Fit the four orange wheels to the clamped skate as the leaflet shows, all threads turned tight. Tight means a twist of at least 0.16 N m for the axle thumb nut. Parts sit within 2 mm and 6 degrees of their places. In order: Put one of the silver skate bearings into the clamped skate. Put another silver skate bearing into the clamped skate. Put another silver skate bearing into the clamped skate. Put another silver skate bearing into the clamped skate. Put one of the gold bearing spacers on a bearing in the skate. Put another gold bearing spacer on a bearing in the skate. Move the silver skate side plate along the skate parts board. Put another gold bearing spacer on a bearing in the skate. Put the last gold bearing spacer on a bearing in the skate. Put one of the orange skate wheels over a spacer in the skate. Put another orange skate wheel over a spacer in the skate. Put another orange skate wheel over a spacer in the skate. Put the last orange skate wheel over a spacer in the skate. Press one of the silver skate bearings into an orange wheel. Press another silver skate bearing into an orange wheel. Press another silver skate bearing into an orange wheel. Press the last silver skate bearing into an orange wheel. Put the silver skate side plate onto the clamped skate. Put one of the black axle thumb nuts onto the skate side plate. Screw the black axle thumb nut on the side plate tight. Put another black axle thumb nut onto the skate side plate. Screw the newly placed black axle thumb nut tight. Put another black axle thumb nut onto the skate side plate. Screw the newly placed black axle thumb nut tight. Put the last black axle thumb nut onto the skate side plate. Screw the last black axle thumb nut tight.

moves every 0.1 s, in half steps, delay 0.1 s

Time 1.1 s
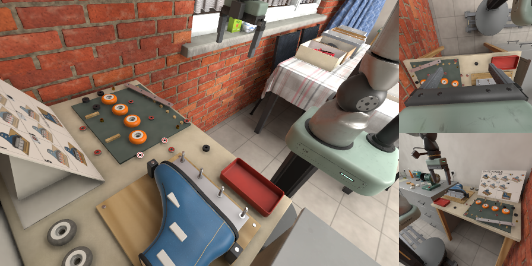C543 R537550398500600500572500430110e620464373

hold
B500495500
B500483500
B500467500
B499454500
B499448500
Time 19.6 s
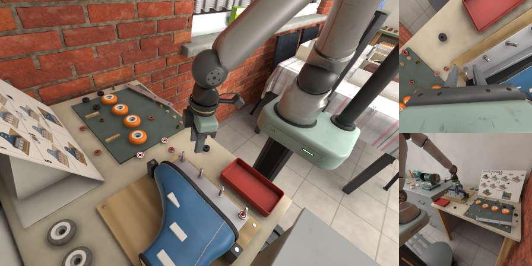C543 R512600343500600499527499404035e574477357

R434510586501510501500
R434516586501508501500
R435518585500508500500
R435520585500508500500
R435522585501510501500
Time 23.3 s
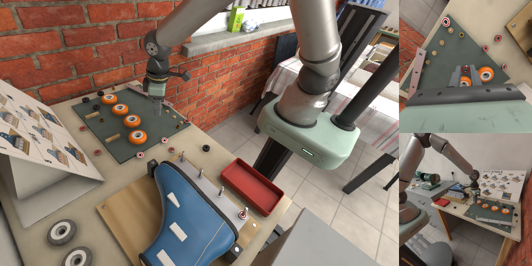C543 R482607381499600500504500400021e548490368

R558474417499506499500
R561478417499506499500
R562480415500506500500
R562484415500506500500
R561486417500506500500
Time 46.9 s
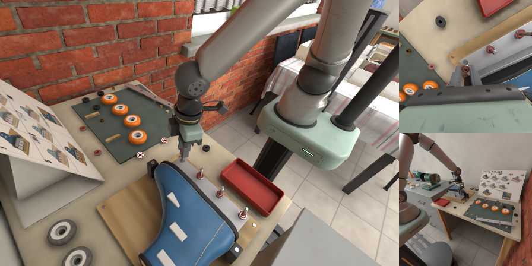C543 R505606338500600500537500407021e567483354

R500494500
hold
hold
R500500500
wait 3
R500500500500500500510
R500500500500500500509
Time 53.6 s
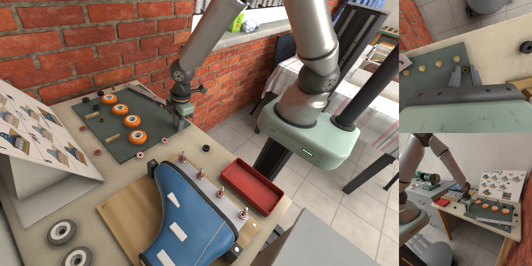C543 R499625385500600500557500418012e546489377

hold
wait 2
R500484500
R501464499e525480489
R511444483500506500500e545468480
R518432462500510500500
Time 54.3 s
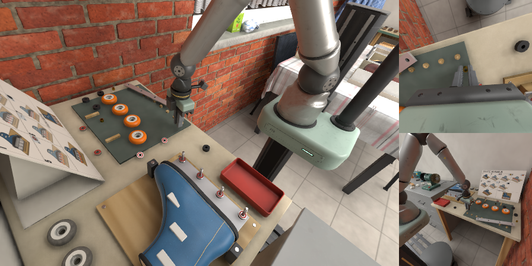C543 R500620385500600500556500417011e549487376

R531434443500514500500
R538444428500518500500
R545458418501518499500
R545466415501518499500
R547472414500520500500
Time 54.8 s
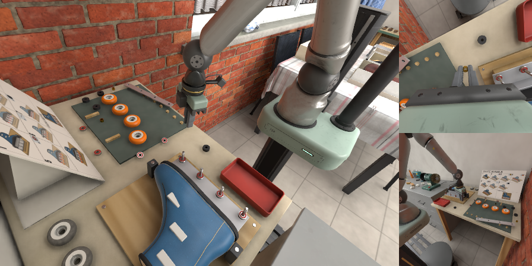C543 R509605367500600500543500410011e566477369

R547476411500518500500
R547482411499518499500
R548484409499518499500
R549486411500518500500
R548490409500520500500
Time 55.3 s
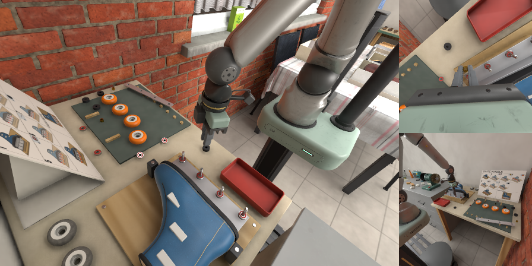C543 R522599342500600500526500404011e580474362

R548494409499520499500
R548494409499518499500
R548496409500518500500
R548500409500518500500
R547506414500518500500
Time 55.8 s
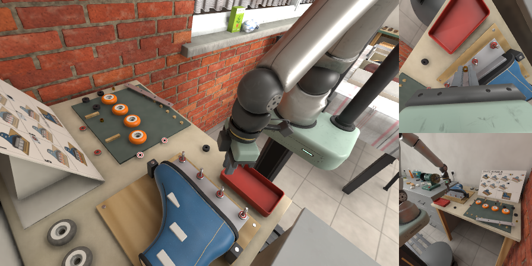C543 R536597317500600501509501400011e588474354

R544510419499516501500e527518456
R537516432497512500500
R528520446499508499500
R516524470500506500500
R506522489
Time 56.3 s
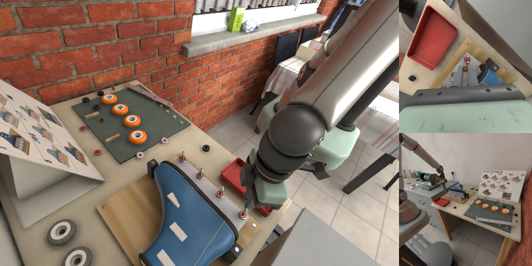C543 R546601299500600500497500400011e594479343

R501514499
hold
hold
hold
R500502500500496500500
R499506499500490500500
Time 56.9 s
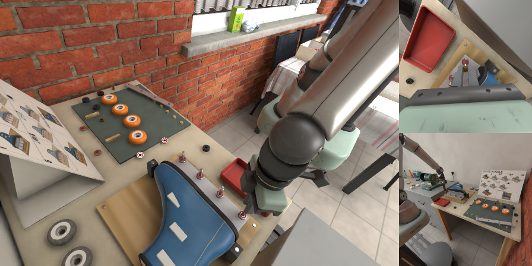C543 R546604298500600500496500400011e594481340

R499508499500484500500
R500506500500480500500
R501504501500480500500
R500502503500480500500
R499502501500480500500
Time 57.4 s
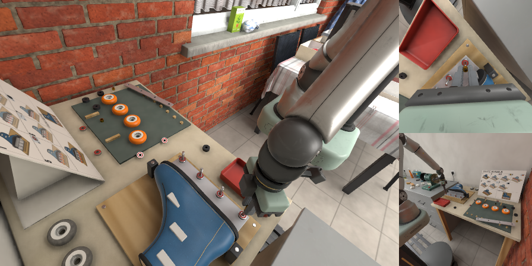C543 R546605298500600500511500401011e592481340

R497502500500478500500
R499502499501480499500
R500504500503484500500
R501508499504484501500
R501510499506486503500
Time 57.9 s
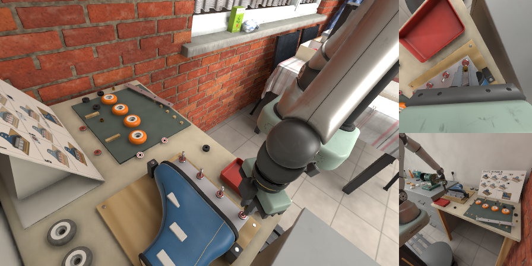C543 R546606298500600501529501404011e590481341

R501510499506488503500
R501508499501488501500
R500510500497490500500
R500512500494492497500
R500510500494492497500
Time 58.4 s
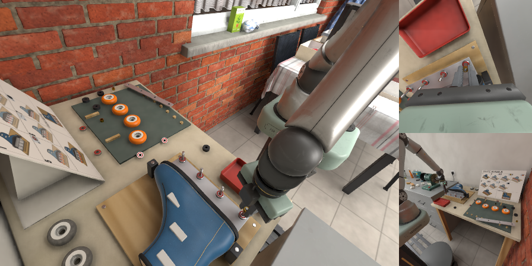C543 R546609298498600503540504408011e590483339

R500510500494494497500
R500512500
R500512500500498500500
R500512500
R500510500
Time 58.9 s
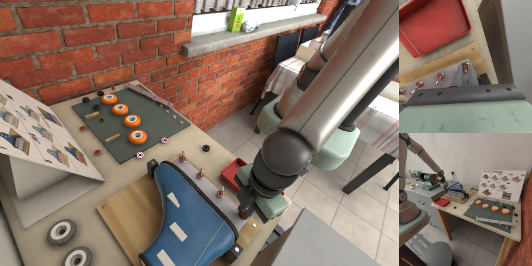C543 R546612298500600500544500410011e587483339

R499508499
R500504500
hold
hold
R500500500500500500511
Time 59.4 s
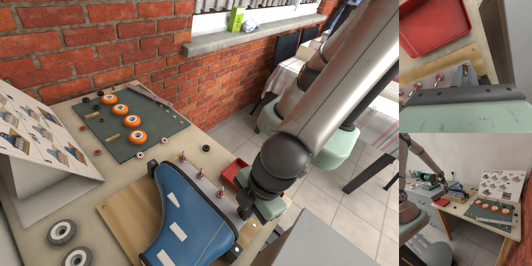C543 R546613298500600500545500410011e586484338

hold
hold
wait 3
R499482501
R499462501
R492442506
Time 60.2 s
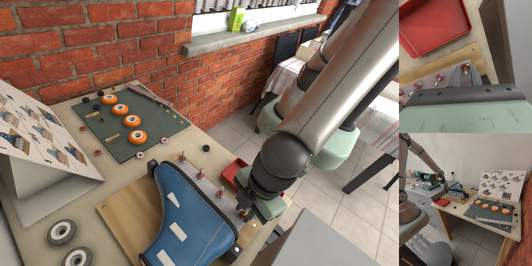C543 R546612298500600500545500410022e587483339

R480432514
R455442534500502500500
R431460552500504500500
R417474561501506499500
R414482564501506499503
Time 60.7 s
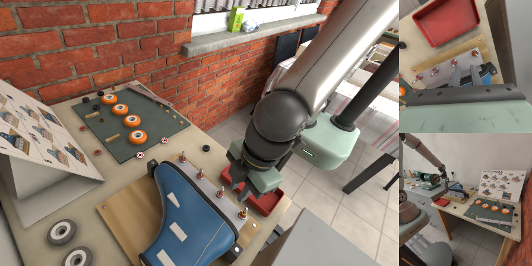C543 R536597305500600500543500410022e587477349

R414488564500504500500
R415492562500504500500
R415494562500504500500
R414498564500504500500e458514506
R412500565
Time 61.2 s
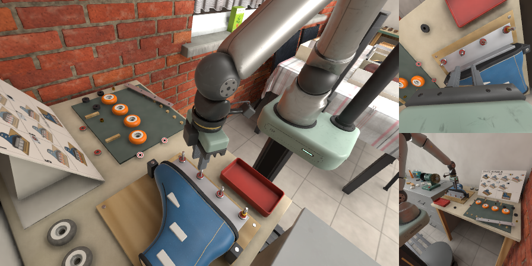C543 R513594323501600500539500408025e576478354

R414500564501504501500
R414502564501506501500
R415504562
R414506564499504501500
R414508564499506501500
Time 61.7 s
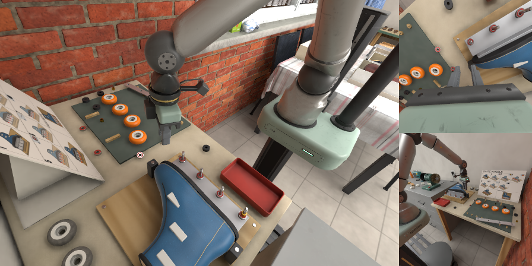C543 R489594340500600500536500407025e562484356

R414510564
R415512562500504500500
R415512562500504500500
R415514562501504501500
R415518562501504501500
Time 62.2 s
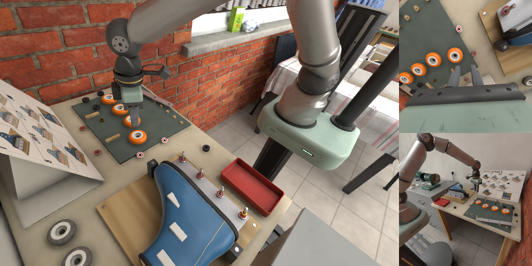C543 R465597358501600500532500405025e545495362

R415522562500506500500
R415526562
R418530562499504501500
R422536558500504503500
R428544552500504503500
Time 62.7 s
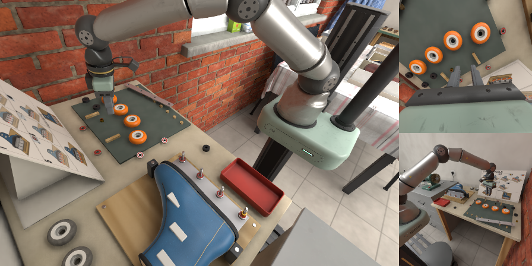C543 R442603375501600500528500404025e527515372

R445548538
R462548527500502500500
R479538513
R493530504
R499514499500500503500
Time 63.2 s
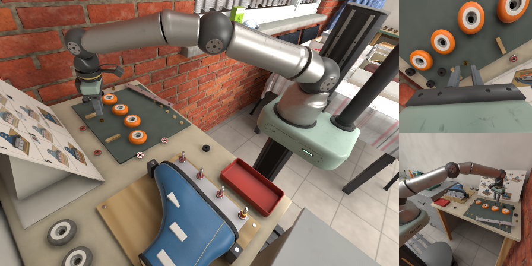C543 R429615385501600500525500403025e517537381

hold
R500498500
hold
R500502500
R500512500
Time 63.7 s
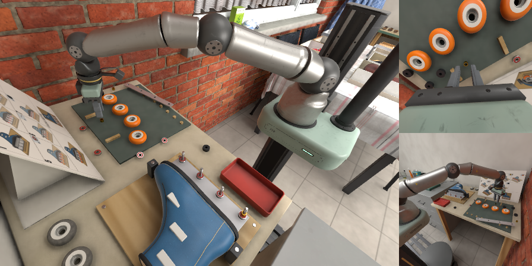C543 R429617385500600500525500403025e517537381

R500524500
R500530500
R499530499
R500524500
R500518500
